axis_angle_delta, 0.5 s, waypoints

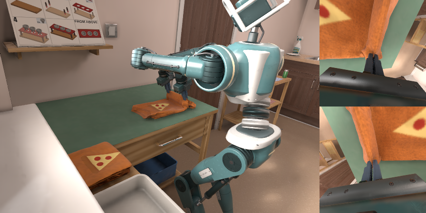R 524 -12 76, 0 -40 -92, -1 92 -40, 5. L 376 -17 73, 2 -40 -92, 0 -92 40, 3. Base. Camera -426 892 516, 69 -61 -39, -64 -77 7

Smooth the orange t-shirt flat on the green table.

right position: 0.0 2.4 -2.4; rotation: 1.00 -0.02 0.00 6.6; gripper: 0.0
left position: 0.0 2.4 -2.4; rotation: 1.00 0.00 0.00 7.1; gripper: 0.0
